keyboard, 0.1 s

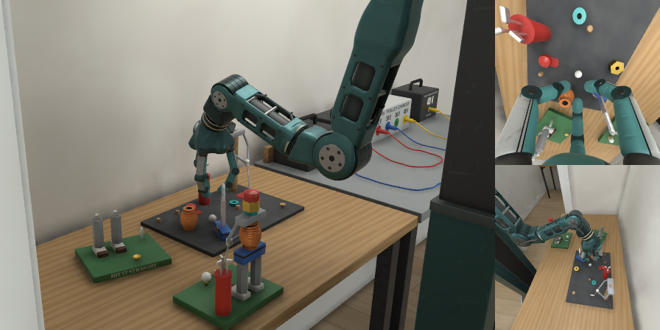R -69 510 1253, -1 100 0, 58 0 -82, 27, tips 0 -22 152, 19 11 152, -19 11 153. Camera 606, 1 34 94, 100 -2 0

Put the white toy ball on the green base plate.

> f4 w1
